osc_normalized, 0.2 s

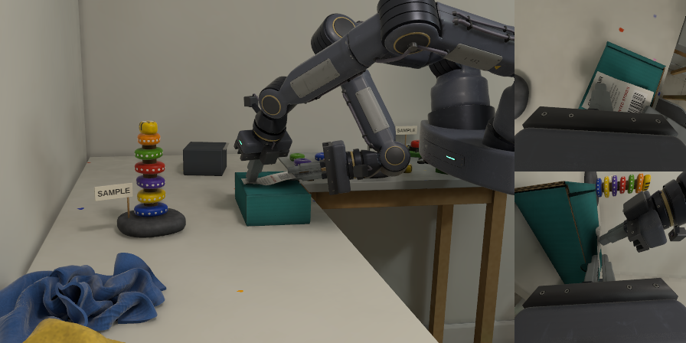R 504 -34 85, 97 -20 -17, 17 0 99, 6. L 597 -37 82, 18 -52 -84, -94 -33 0, 0. Base. Camera 773 1319 407, -13 -97 -22, -99 14 1

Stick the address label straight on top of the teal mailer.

[-0.084, -0.004, 0.010, 0.000, 0.000, 0.000, 0.85, 0.000, 0.000, 0.000, 0.000, 0.000, 0.000, 0.99, 0.000, 0.000, 0.000]
